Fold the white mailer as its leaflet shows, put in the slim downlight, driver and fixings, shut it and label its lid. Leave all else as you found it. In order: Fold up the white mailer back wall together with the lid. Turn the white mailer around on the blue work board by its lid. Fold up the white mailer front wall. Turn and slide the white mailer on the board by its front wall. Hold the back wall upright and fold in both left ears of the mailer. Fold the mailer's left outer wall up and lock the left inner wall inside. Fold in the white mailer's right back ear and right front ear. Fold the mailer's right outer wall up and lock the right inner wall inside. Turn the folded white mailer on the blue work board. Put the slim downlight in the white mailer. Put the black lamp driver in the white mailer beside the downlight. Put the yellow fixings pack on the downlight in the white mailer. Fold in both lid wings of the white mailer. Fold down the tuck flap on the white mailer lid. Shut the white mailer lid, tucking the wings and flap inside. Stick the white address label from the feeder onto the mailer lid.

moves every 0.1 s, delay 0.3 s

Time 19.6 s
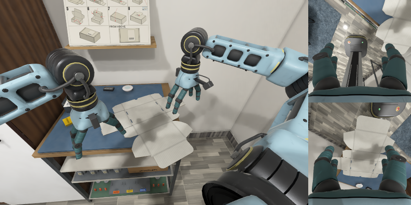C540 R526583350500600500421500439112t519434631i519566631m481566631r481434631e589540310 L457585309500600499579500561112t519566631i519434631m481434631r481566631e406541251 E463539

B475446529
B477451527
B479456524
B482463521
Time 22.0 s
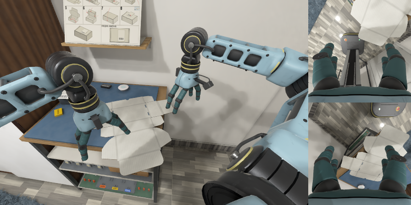C540 R526583350500600500421500439112t519434631i519566631m481566631r481434631e591540312 L462586308510599499578492562112t519566631i519434631m481434631r481566631e409543250 E463539

L561473494493485447500e483532490
L556457498489480441500e483536488
L544442505484474437500e482541484
L524432516478468434500e483542482
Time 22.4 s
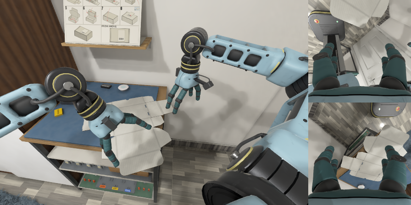C540 R526583350500600500421500439112t519434631i519566631m481566631r481434631e591540312 L482584307555584500561460569112t519566631i519434631m481434631r481566631e405549248 E463539

L499432528472463433500e484545478
L471441540465460433500e485547474
L445460549458457435500e488548471
L425488552452456438500e491547469
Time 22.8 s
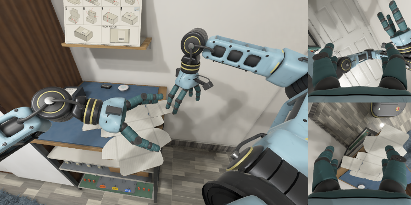C540 R526583350500600500421500439112t519434631i519566631m481566631r481434631e591541312 L498563310596525515499453588112t519566631i519434631m481434631r481566631e399562244 E463539

L412518548447456441500e494545467
L408544538444457445500e497541468
L411561522444459449500e499536470
L419569505446462454500e501531473
